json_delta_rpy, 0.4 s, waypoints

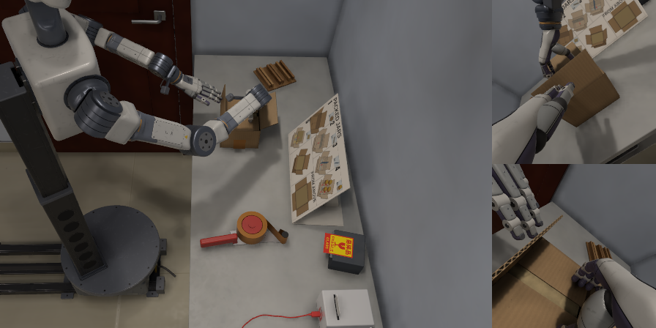R 667 -75 128, 1 0 -100, 50 86 0, 70, tips 15 5 124, 21 89 125, 4 89 126, -13 90 122, -27 89 109. L 489 55 137, 7 -4 -100, -86 50 -8, 29, tips 55 -104 74, 27 -143 97, 4 -151 104, -17 -145 98, -39 -120 88. Base. Camera -99 -1089 1550, 35 46 -81, 85 -53 7

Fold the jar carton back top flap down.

{"right": {"position": {"x": -1.1, "y": -2.3, "z": -5.0}, "rotation": {"roll": -0.1, "pitch": 0.5, "yaw": 0.0}, "thumb": {"thumb_x": 0.3, "thumb_y": 1.4, "thumb_z": 0.3}, "index": {"index_x": 0.0, "index_y": 0.1, "index_z": -0.1}, "middle": {"middle_x": 0.3, "middle_y": 1.9, "middle_z": 0.7}, "ring": {"ring_x": 0.0, "ring_y": -0.2, "ring_z": 0.0}, "little": {"little_x": -0.6, "little_y": 2.3, "little_z": -0.9}}, "left": {"position": {"x": 45.0, "y": -26.1, "z": -44.6}, "rotation": {"roll": -0.8, "pitch": -1.3, "yaw": 0.0}, "thumb": {"thumb_x": 0.6, "thumb_y": -0.4, "thumb_z": 0.6}, "index": {"index_x": 0.1, "index_y": 0.0, "index_z": 0.0}, "middle": {"middle_x": 0.4, "middle_y": -2.0, "middle_z": -2.3}, "ring": {"ring_x": 0.1, "ring_y": 0.0, "ring_z": 0.0}, "little": {"little_x": -0.4, "little_y": -2.5, "little_z": -3.5}}, "base": {"forward": 0.1, "left": 0.0, "turn_left": 0.0}}
